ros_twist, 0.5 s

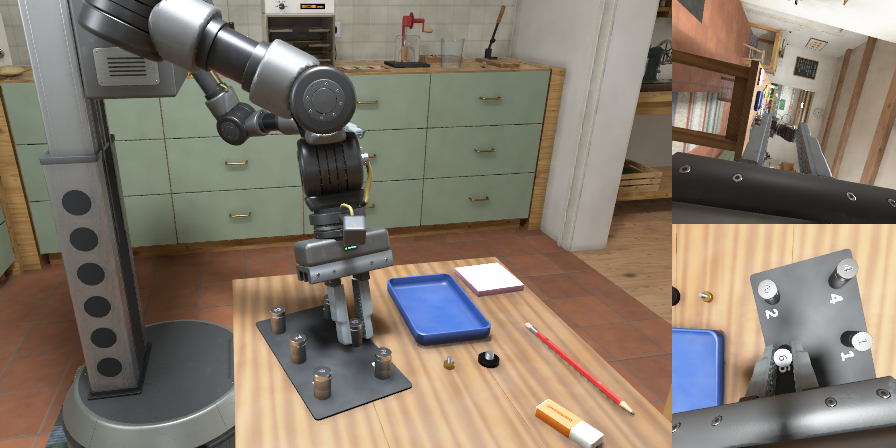R 375 -772 21, 9 -33 -94, -97 -26 0, 19. L 516 -153 109, 27 -96 0, -1 0 100, 30. Camera 248 -1312 396, 17 91 -38, 98 -19 0

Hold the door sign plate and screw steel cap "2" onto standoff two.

right_twist: {linear: {x: 0.000, y: 0.001, z: 0.003}, angular: {x: 0.00, y: -0.01, z: 0.00}}
right_gripper: {position: 0.040}
left_twist: {linear: {x: 0.000, y: 0.000, z: 0.000}, angular: {x: 0.00, y: 0.00, z: 0.00}}
left_gripper: {position: 0.030}
